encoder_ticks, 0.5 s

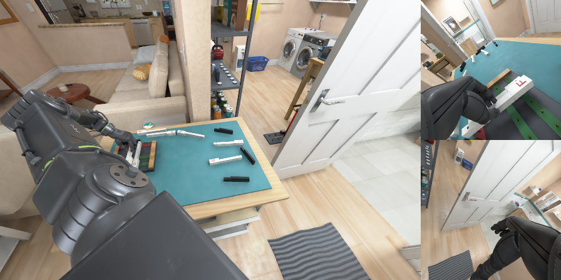R joints 162 31 -135 76 -54 76 -151, 517 -216 1413, 0 0 -100, 100 0 0, 81, tips 13 -10 103, 18 89 104, 3 90 105, -11 90 102, -24 88 86. L joints 37 100 -101 54 0 76 57, 177 651 900, -8 -14 -99, -75 66 -3, 8, tips 13 -28 104, 18 -49 105, 4 -49 105, -10 -48 101, -23 -46 92. Torso joints 762. Base. Head 42 46. Camera 112 56 1433, 52 46 -72, 67 -74 0
3886,2397,515,2912,1430,2911,328,81,13,-10,103,18,89,104,3,90,105,-11,90,102,-24,88,86,2466,3182,901,2658,2046,2914,2696,8,13,-28,104,18,-49,105,4,-49,105,-10,-48,101,-23,-46,92,762,0,0,2048,2524,2571

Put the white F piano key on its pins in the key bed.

3886,2397,515,2912,1430,2911,328,81,13,-10,103,18,89,104,3,90,105,-11,90,102,-24,88,86,2458,3146,884,2612,2065,2936,2690,0,13,-44,99,17,-39,102,4,-47,104,-11,-45,100,-23,-46,92,762,0,0,2048,2524,2571
